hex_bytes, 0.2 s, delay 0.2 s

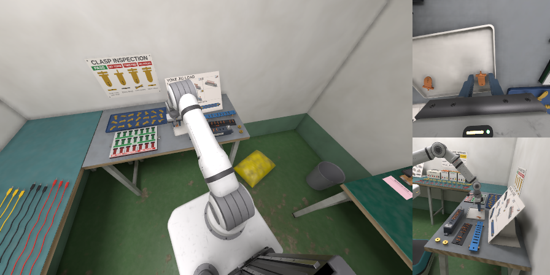R -224 749 742, -6 98 19, -96 0 -28, 33. Camera 766, 0 77 64, 100 0 0

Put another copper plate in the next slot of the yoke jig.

800800800800800800B71
